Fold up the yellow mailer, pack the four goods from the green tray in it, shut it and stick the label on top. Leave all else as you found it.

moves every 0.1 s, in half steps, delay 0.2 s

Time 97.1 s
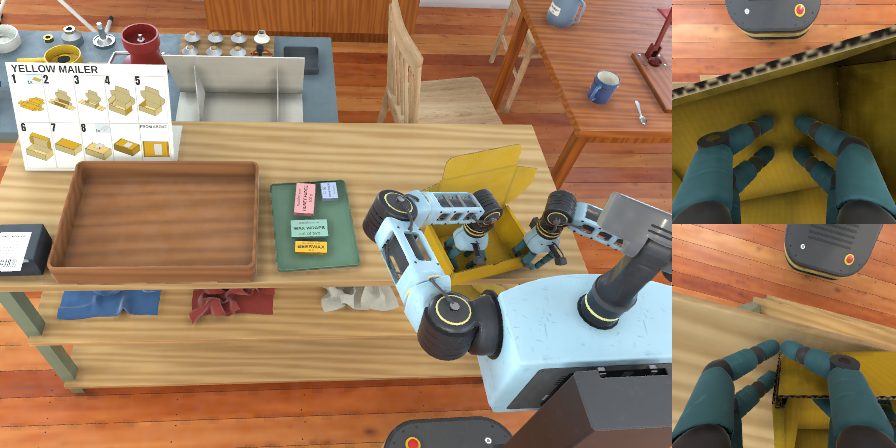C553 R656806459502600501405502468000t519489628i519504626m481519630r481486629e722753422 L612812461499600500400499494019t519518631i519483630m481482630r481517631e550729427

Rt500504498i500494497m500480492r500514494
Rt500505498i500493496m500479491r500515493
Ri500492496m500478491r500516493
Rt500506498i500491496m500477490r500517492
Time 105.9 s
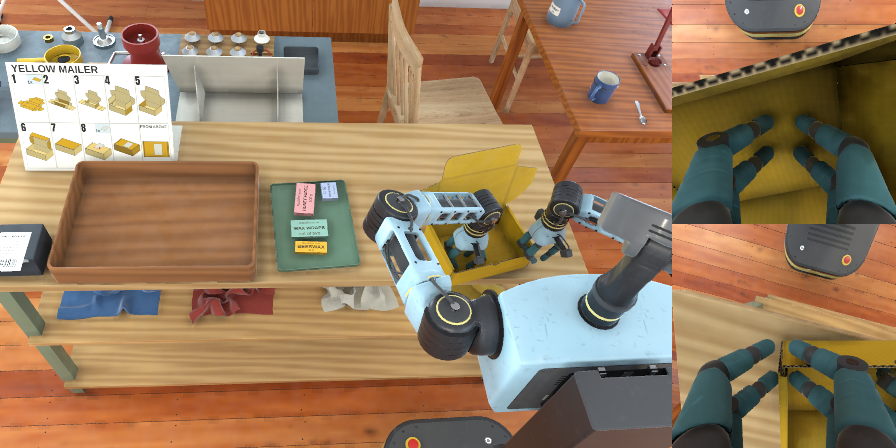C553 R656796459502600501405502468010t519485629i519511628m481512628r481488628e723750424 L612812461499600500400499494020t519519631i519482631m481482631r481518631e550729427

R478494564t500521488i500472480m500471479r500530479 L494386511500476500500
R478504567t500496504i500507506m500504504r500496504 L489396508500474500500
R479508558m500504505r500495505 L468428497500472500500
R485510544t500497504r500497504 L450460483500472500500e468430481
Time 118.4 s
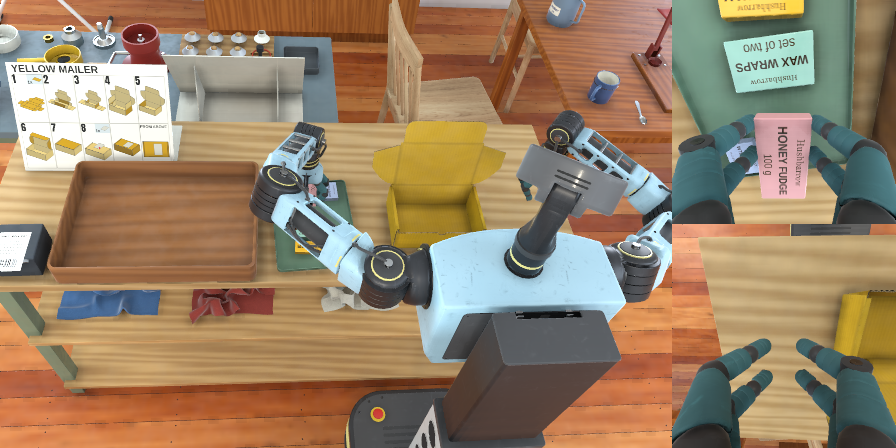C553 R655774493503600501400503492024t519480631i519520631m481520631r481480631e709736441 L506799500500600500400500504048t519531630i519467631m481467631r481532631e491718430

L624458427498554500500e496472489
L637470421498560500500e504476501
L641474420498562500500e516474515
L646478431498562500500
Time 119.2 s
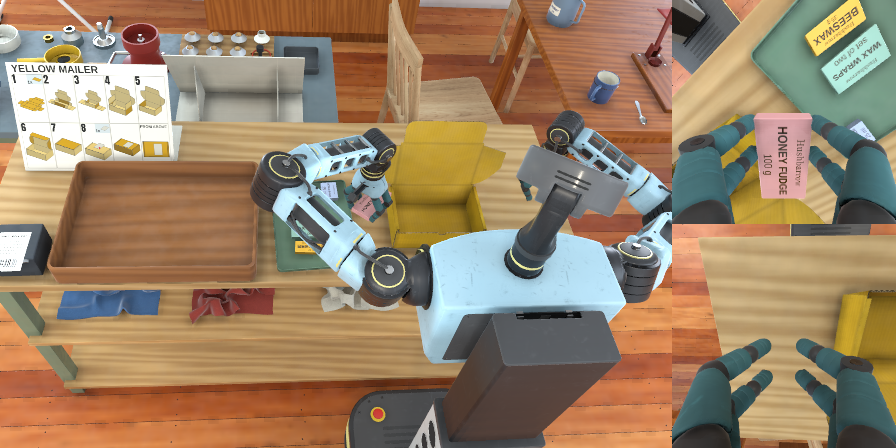C553 R655774493503600501400503492024t519480631i519520631m481520631r481480631e709736441 L548785480499600501422498562048t519531630i519467631m481467631r481532631e493708429

L665498502498562498500
L665498506500562498500e625506571
L660500512500562498500e631510560
L642502527500560498500e626520547
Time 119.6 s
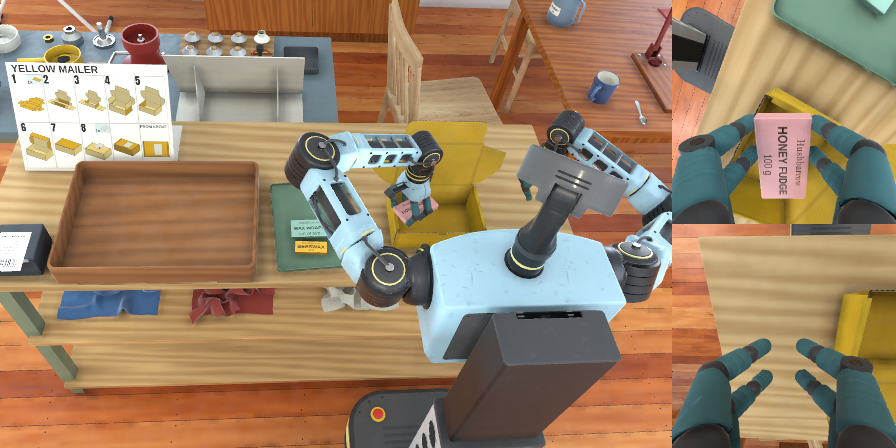C553 R655775493503600501400503492024t519480631i519520631m481520631r481480631e709736442 L575785479499600500449500586048t519531630i519467631m481467631r481532631e508707443

L621504542501556496500e614524533
L585506551501546496500e592528522
L554506546503534496500
L524504530
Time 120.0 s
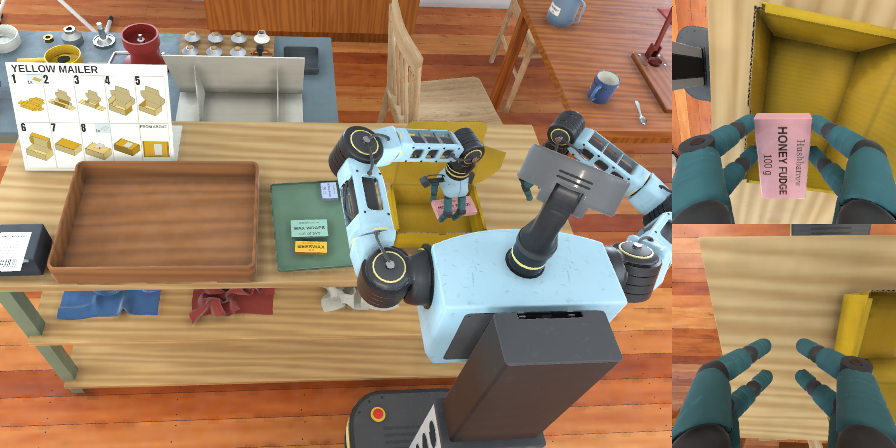C553 R656775493503600501400503492024t519480631i519520631m481520631r481480631e709736441 L599786485499600499482501598048t519531630i519467631m481467631r481532631e530710452

L508500513
L502498502502502498500
hold
hold
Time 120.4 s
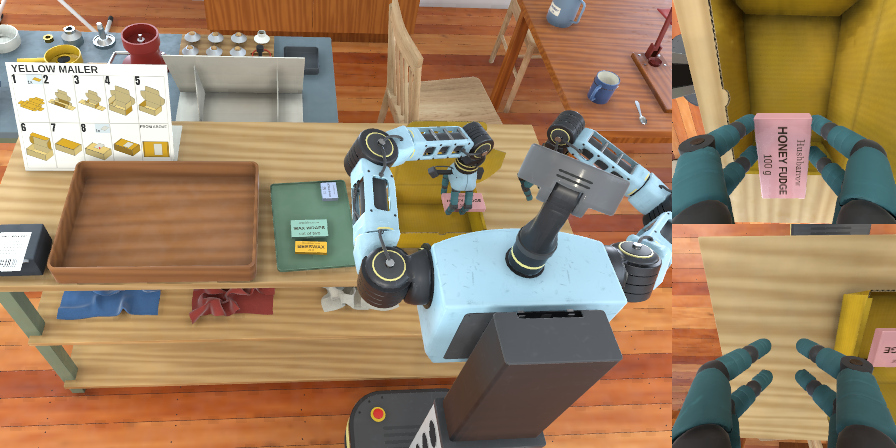C553 R655775493502600501400503492024t519480631i519520631m481520631r481480631e709736441 L603786490499600500493500600048t519531630i519467631m481467631r481532631e538713453

L484512500
L470530500
L462556500
L463576503
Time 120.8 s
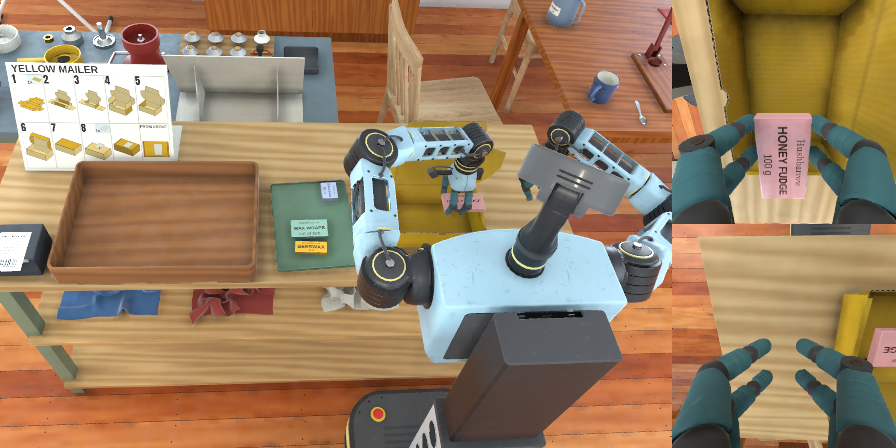C553 R656775493502600501400502492024t519480631i519520631m481520631r481480631e709736441 L603787490500600500493500600048t519531630i519467631m481467631r481532631e538713453

L473586502
L484588502
L494576499
L496560497
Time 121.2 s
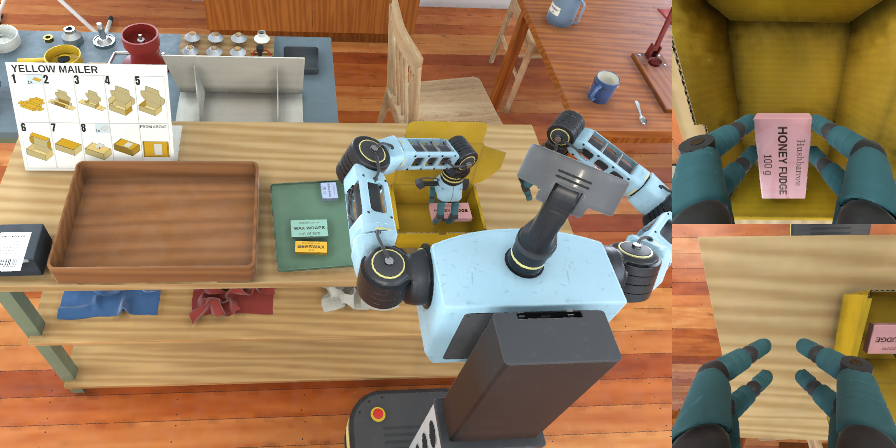C553 R655775493502600501400503492024t519480631i519520631m481520631r481480631e709736441 L597800491500600500493500600048t519531630i519467631m481467631r481532631e535718454

L498540498
L498526498t500485496i500525493m500525493r500476493
L498516498t500495499i500509499m500509499r500492499
Lt500501500i500499500m500499500r500501500
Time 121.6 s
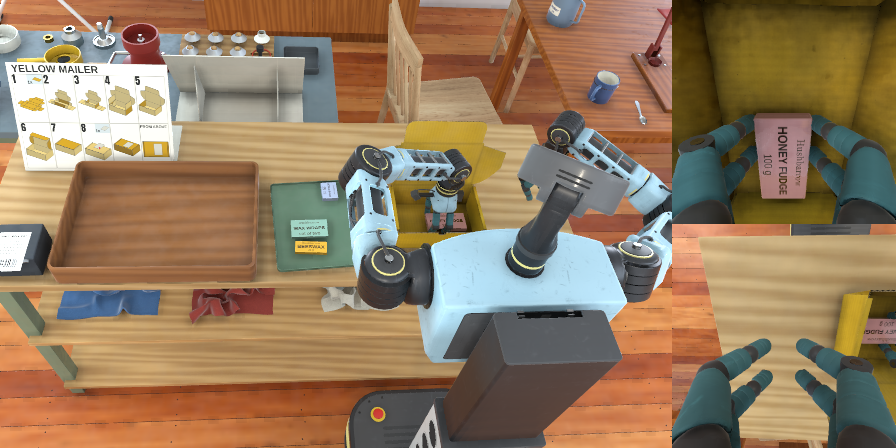C553 R656775493502600501400502492024t519480631i519520631m481520631r481480631e709736441 L597811491500600500493500600048t519531630i519467631m481467631r481532631e537725454

Lt500503500i500497500m500497500r500503500
L498496498t500505500i500495500m500495500r500505500
Lt500509500i500492500m500492500r500508500
L498494498t500507501i500494500m500494500
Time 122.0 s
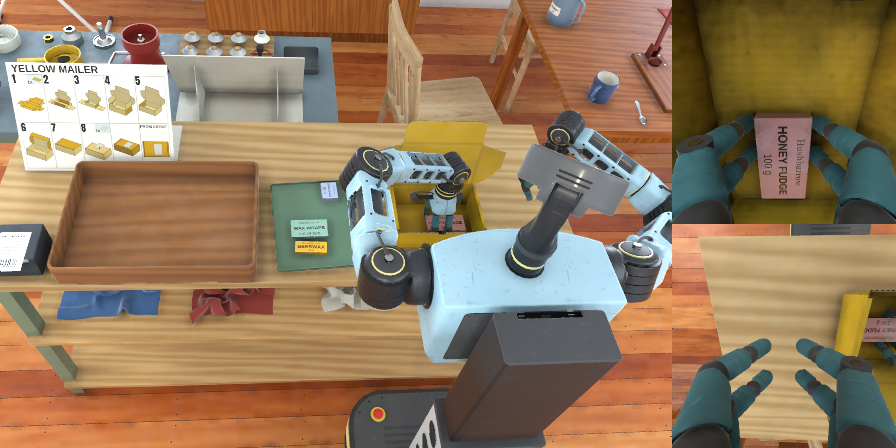C553 R656775493502600501400502492024t519480631i519520631m481520631r481480631e709736441 L597812491500600500493500600054t519534630i519464631m481464631r481535631e537726454

L498484498t500504501i500497500m500497500r500504500
L499468496
L499436496
L495408491500498500500t500506500i500494500m500494500r500507500
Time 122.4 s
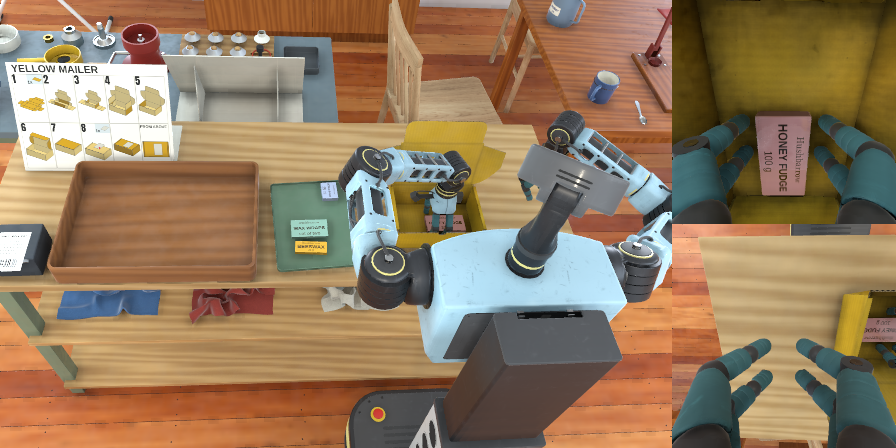C553 R656775493502600501400502492024t519480631i519520631m481520631r481480631e709736441 L597811491500600500493500600067t519542631i519458631m481459631r481541631e537725454

L485390480500490500500t500518500i500482500m500482500r500518500
L467390461500476500500t500521500i500478500m500478500r500522500
L438414440498456500500t500516500
L410440426498440500500e400446463
